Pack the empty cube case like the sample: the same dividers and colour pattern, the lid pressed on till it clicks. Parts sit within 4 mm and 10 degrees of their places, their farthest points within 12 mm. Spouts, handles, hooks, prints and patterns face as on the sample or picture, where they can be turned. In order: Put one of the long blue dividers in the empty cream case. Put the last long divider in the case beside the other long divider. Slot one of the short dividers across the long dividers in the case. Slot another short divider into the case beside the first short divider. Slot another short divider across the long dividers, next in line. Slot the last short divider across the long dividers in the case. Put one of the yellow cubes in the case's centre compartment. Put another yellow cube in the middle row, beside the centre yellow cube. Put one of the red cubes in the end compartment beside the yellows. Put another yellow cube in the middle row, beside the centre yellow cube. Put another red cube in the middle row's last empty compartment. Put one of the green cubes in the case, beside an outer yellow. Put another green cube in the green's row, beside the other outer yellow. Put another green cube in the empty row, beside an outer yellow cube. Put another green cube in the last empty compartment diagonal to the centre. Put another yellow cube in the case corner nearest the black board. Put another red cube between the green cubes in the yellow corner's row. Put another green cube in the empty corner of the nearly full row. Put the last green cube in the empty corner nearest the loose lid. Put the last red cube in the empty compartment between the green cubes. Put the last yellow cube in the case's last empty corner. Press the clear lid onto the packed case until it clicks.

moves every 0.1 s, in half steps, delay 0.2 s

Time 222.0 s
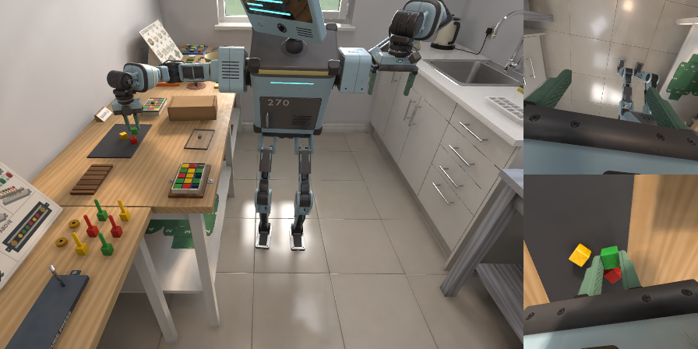C537 R361652541500600500597500523024e395613608 L607593496500600499400500506110e657545555

R576478442506466498500
R578490440506464498500
R576496440506464498500
R576498440504464498500
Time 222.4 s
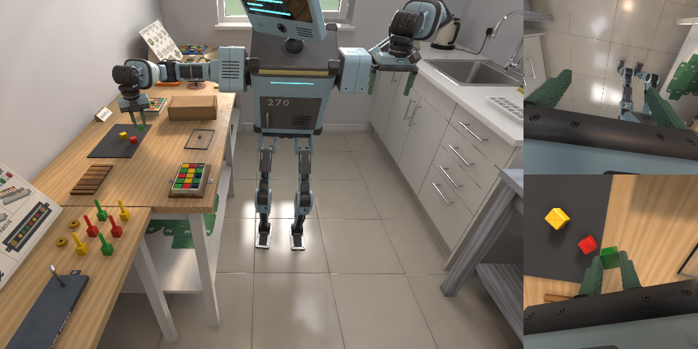C537 R375645531500600504590498544024e392611602 L607593496500600499400500506110e657545555

R578500440504464498500
R578500440506464496500
R578500440506464496500
R578500440506464496500
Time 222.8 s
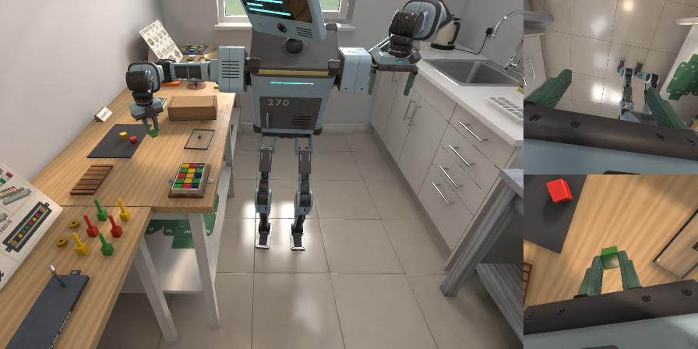C537 R392645518500600507574495567024e387607590 L607593496500600499400500506110e657545555

R578500440506464496500
R578500440504464496500
R578500440504464494500
R578500440506466494500
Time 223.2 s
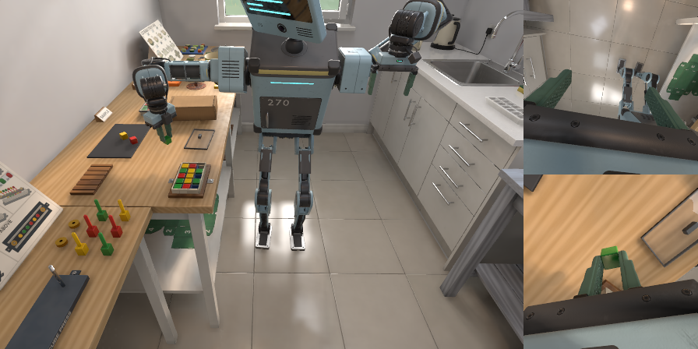C537 R409645505500599512553490584024e385600572 L607593496500600499400500506110e657545555

R578500440506466494500e517476405 Le500500498
R576502442504464494500
R578504442504464494500
R574506443504466494500e540470409
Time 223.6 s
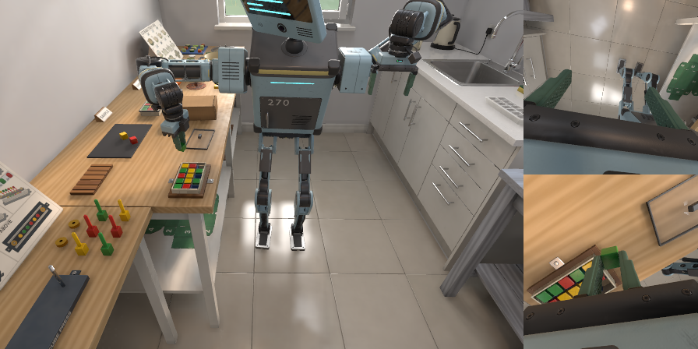C537 R426645492500599516528484595024e388593552 L607593496500600499400500506110e657545555

R565512451504472494500
R549518462504478494500
R527522480502488496500
R508520493
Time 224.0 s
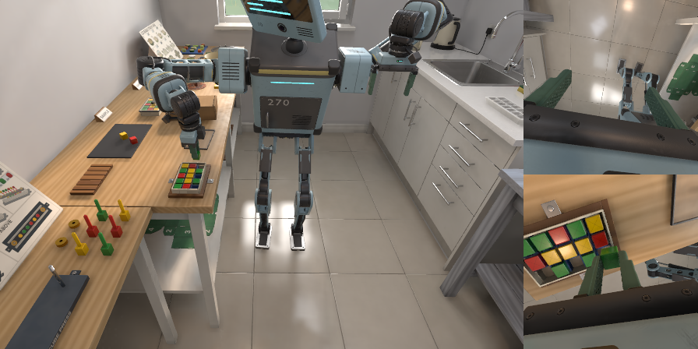C537 R441647481500598520504480598024e395588533 L607593496500600499400500506110e657545555

R498512500
hold
hold
R500502500
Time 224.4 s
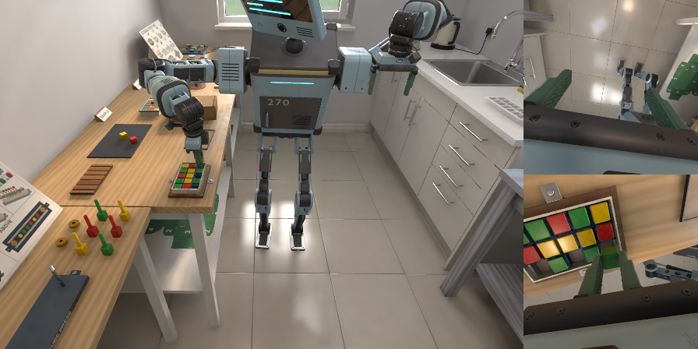C537 R443650479501598520501480598024e397589529 L607593496500600499400500506110e657545555

R498508500500500502500
R498514502502500504500
R500514502
R500514500
R502512502
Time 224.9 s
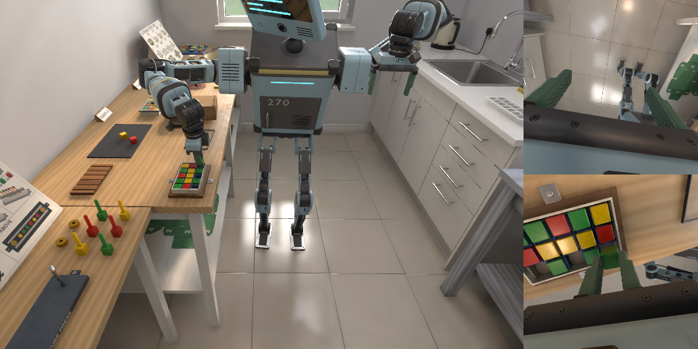C537 R443652479499598521501479598024e398589528 L607593496500600499400500506110e657545555

R504508504
R504506502
R502506500
R500506496
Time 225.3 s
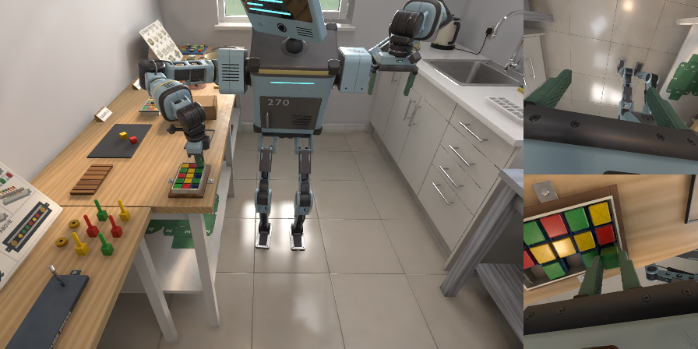C537 R444654480499598521501479598024e398590528 L607593496500600499400500506110e657545555

R500506494
R500508496492500501500e497490508 Le500500502
R498510502482500501500
R496508506474500500500
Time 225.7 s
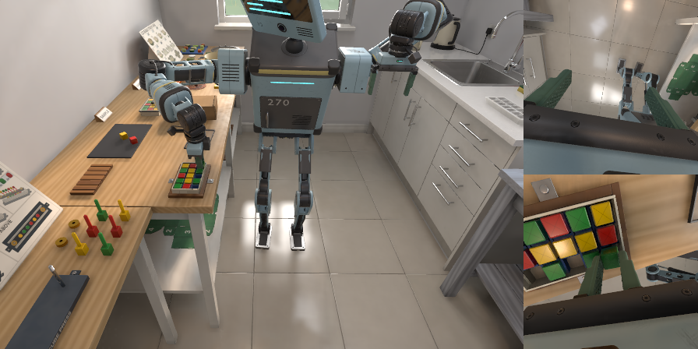C537 R444656479499598521501479598024e398590527 L607593496500600499400500506110e657545555

R496508506472498500500
R498504504482500499500
R500500502494500500500
R500500500
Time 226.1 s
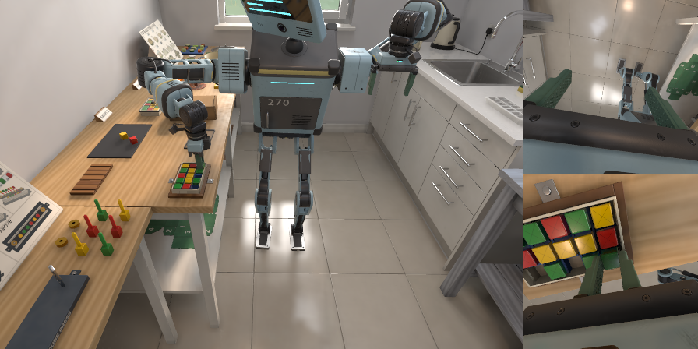C537 R443658480499600504501496600024e394590534 L607593496500600499400500506110e657545555

hold
R500500500500500500510
hold
hold
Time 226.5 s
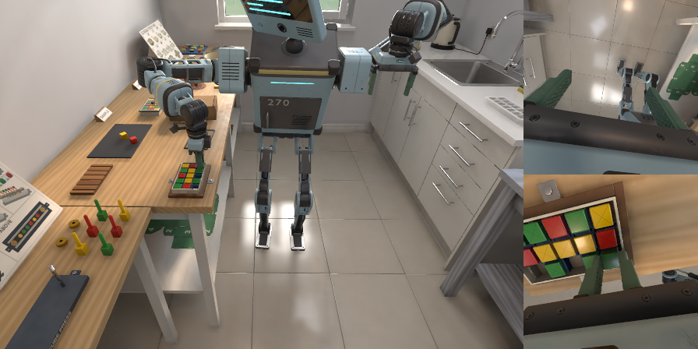C537 R444658480499600501501499600024e394590535 L607593496500600499400500506110e657545555

hold
R500498500
R500490500
R498476502
R486458507500504500500
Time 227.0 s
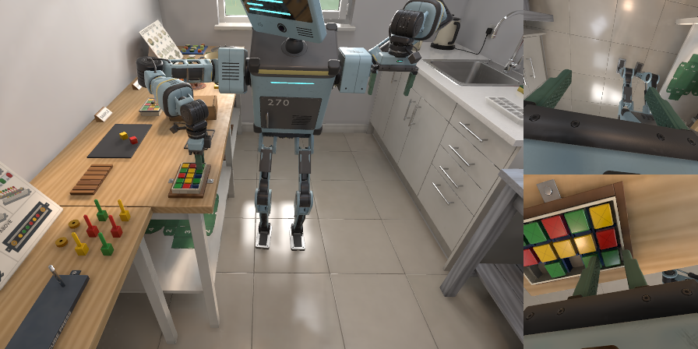C537 R444658480499600501501499600034e394590535 L607593496500600499400500506110e657545555

R471446518500510500500
R444452534500516500500
R421468550500524500500
R408484557500528500500
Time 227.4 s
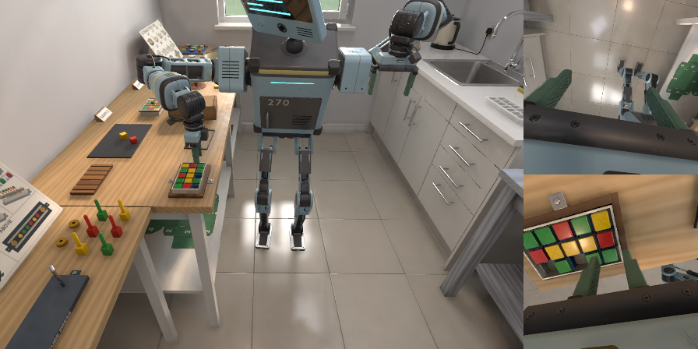C537 R440649482499600501504499600034e392588540 L607593496500600499400500506110e657545555

R404494559500528500500
R404498559500528500500
R406500559500528500500
R404500559500528500500
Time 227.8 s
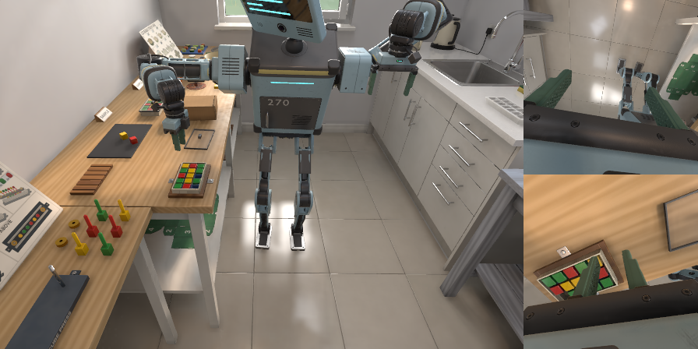C537 R422645494499600500523500597034e386594560 L607593496500600499400500506110e657545555

R404500559500528500500e505540576
R404500559500528500500e509528572
R406500559502530502500e512530559
R406500559502530502500e514530551
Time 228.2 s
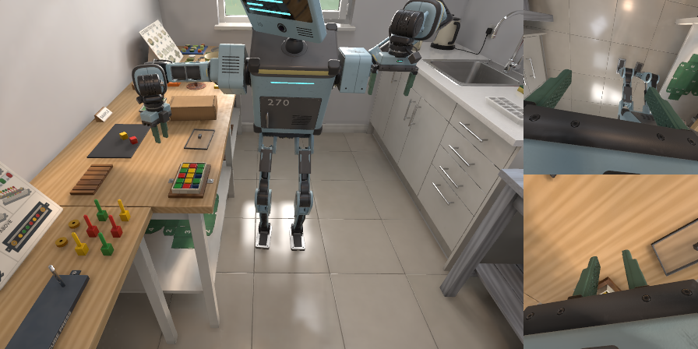C537 R401645506500600500543500590034e386605580 L607593496500600499400500506110e657545555

R406500557500528500500e513524545
R406506559500528500500e513518543
R410512557500526502500e511502537
R423522546500522502500e508492529
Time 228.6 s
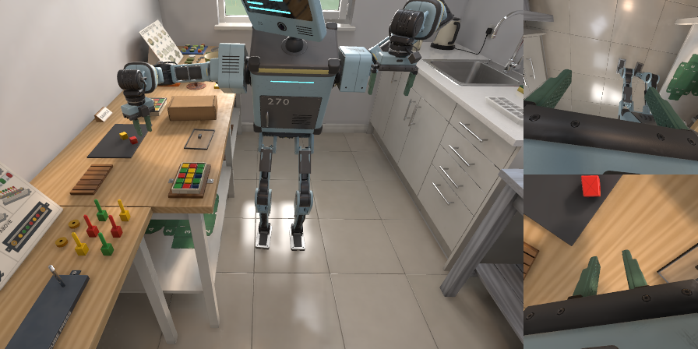C537 R380645519501600500562499578034e388611592 L607593496500600499400500506110e657544555

R444532534500518502500
R469532518
R490528505
R498516500500500500500
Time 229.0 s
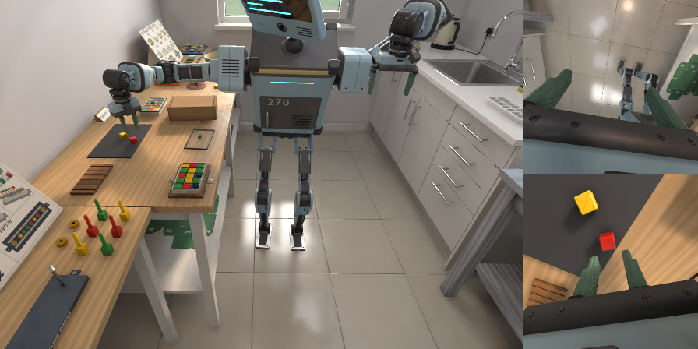C537 R363650529500600500575500566034e390611598 L607593496500600499400500506110e657544555

R500504500
hold
hold
R502510498
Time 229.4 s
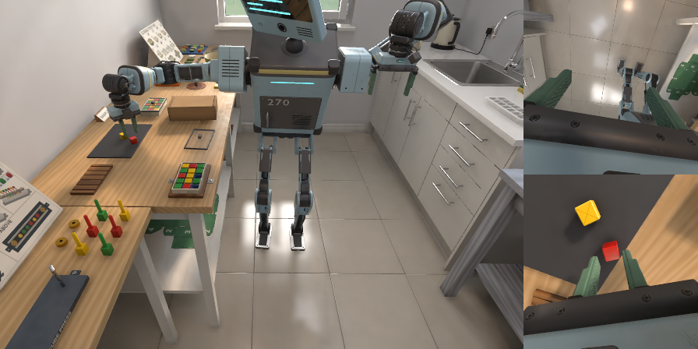C537 R362653530500600500575500566034e391612599 L607593496500600499400500506110e657544555

R502520500500502500500
R500522500
R500522500500500500497
R500516500
R500510502500500500497
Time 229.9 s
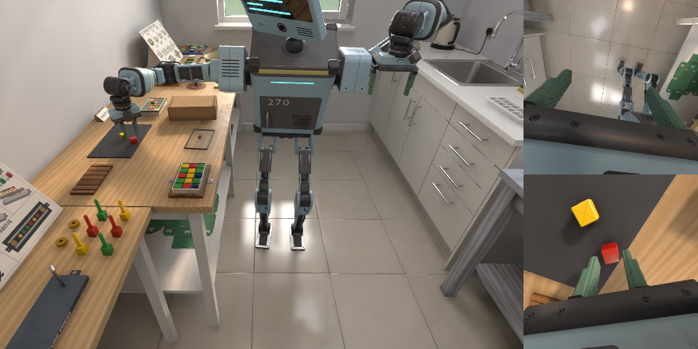C537 R362657530500600500576500565034e391612599 L607593496500600499400500506110e657544555

hold
R500502500500500500497
hold
R500500498500500500497
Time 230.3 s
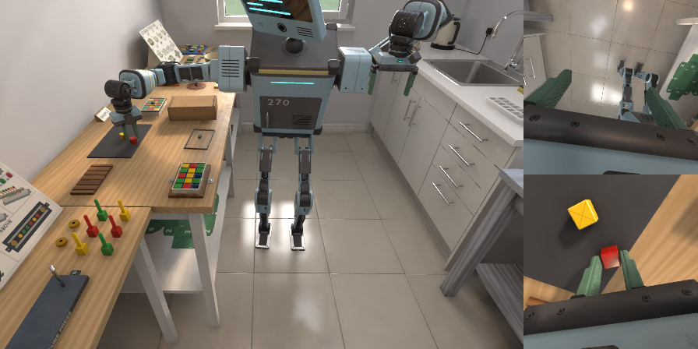C537 R362659530500600500576500565029e391612600 L607593496500600499400500506110e657544555

hold
R500500500500500500497
hold
hold
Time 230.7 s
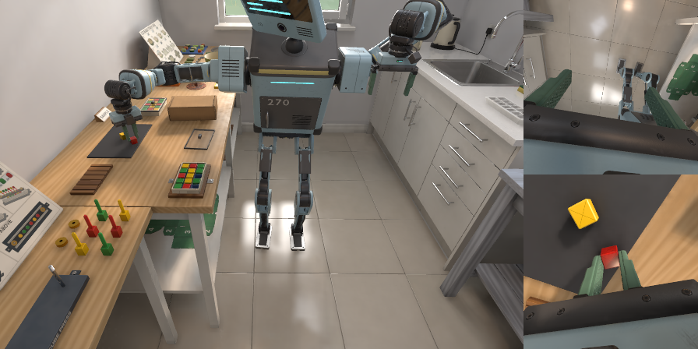C537 R362659530500600500576500565024e391612600 L607593496500600499400500506110e657544555

hold
R500488500
R502476500
R506456496
R513440487500496500500
R540446467502488500500
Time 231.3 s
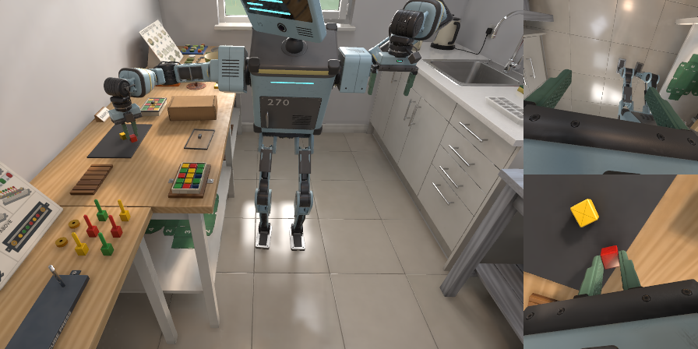C537 R362656530500600500576500565024e391612599 L607593496500600499400500506110e657544555

R566464445506480500500
R579480432506476500500
R583492430506474500500
R585498430506474498500
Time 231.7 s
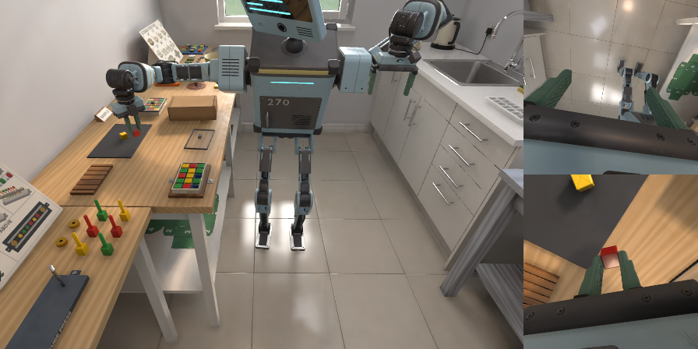C537 R373646521500600503568498573024e389610594 L607593496500600499400500506110e657544555

R585498432506474498500
R583500432506474498500
R583500430506474498500
R585500430506476498500
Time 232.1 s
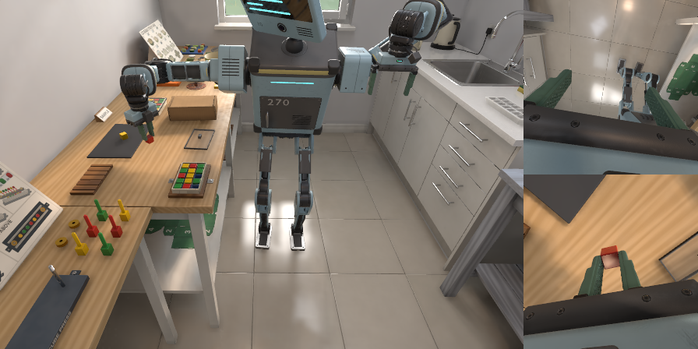C537 R391645506500600507553494585024e386603579 L607593496500600499400500506110e657544555

R585500430506476496500e505464407
R585500430506474496500e513472405
R585500430506474496500
R583500430504474496500
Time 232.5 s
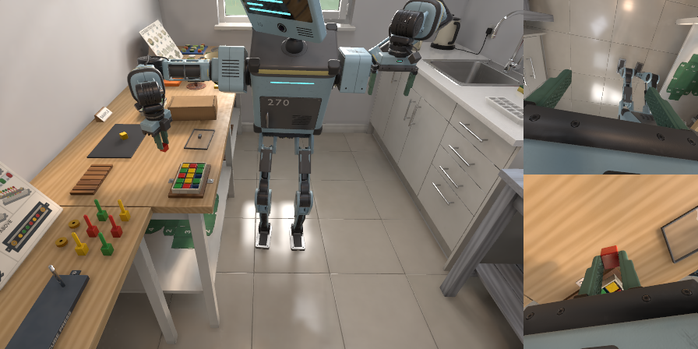C537 R410645491500599512535488593024e386595560 L607593496500600499400500506110e657544555

R583500432504474496500
R583502432506476496500
R581506434506476496500e550492408
R572512443504478496500e549496422
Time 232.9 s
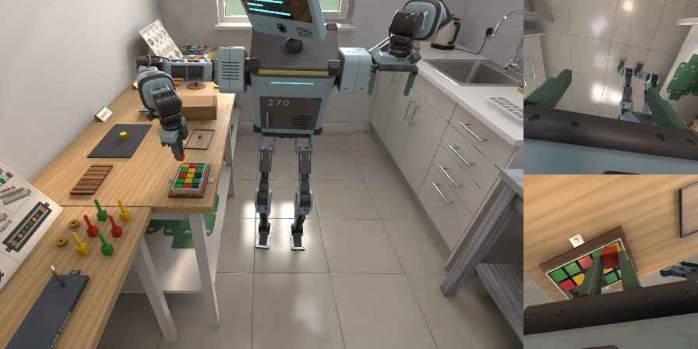C537 R431645474500598517514483598024e396587532 L607593496500600499400500506110e657545555

R557518456502484496500e544488441
R530522474502492498500e528486468
R509522491500496498500e509502487
R500512498e498508500
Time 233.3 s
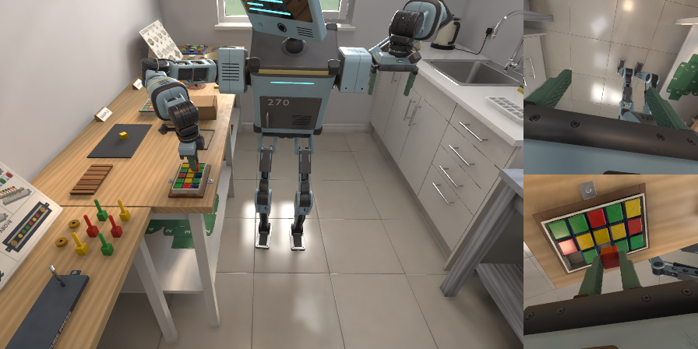C537 R443648465500598520502480598024e404586520 L607593496500600499400500506110e657544555

R498504500e498502502
hold
hold
hold
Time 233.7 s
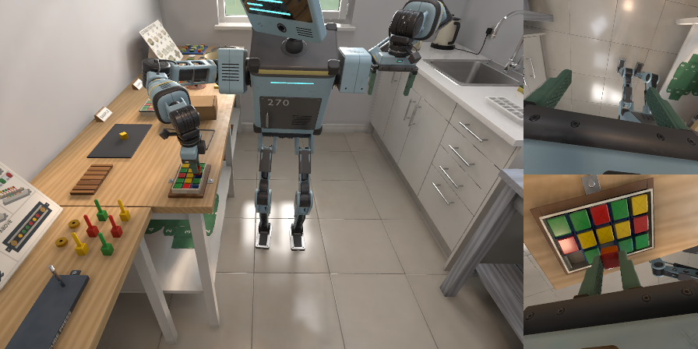C537 R443651464501598520500480598024e405586519 L607593496500600499400500506110e657545555

hold
R500508500502502502500
R502514500
R504516502502502502500
R502514502
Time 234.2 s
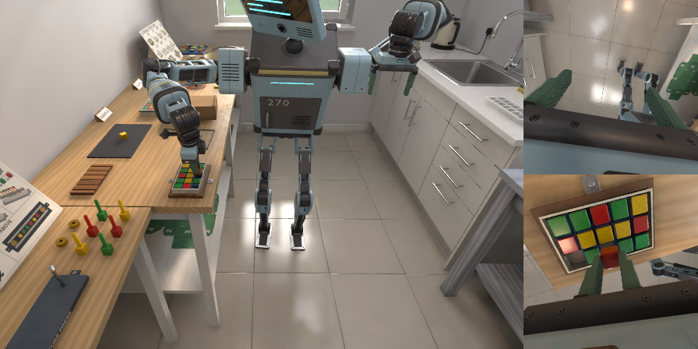C537 R443651464500598520501480598024e405587518 L607593496500600499400500506110e657545555

R502512502
R504510502
R504508502
R502506500
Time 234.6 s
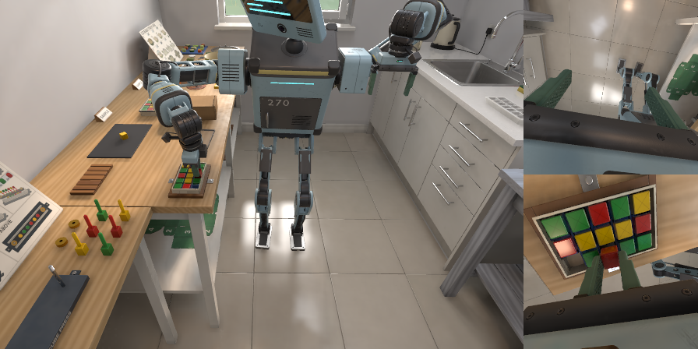C537 R444654465500598521502479598024e406587518 L607593496500600499400500506110e657545555

R502506496
R500504494498500500500
R500506496490498501500
R498510502482500499500
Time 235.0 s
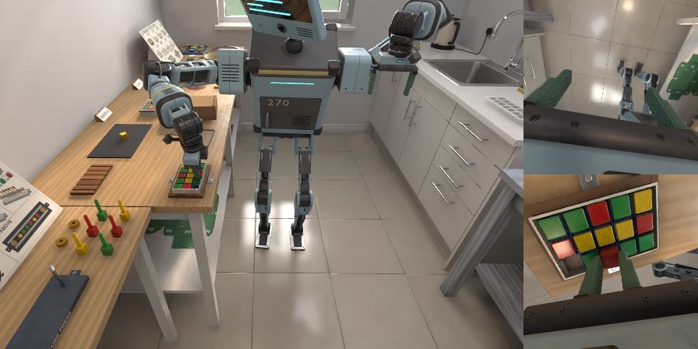C537 R444656465499598521502479598024e406588517 L607593496500600499400500506110e657545555

R496512506476500500500
R497510508472500500500
R498506506482500501500
hold
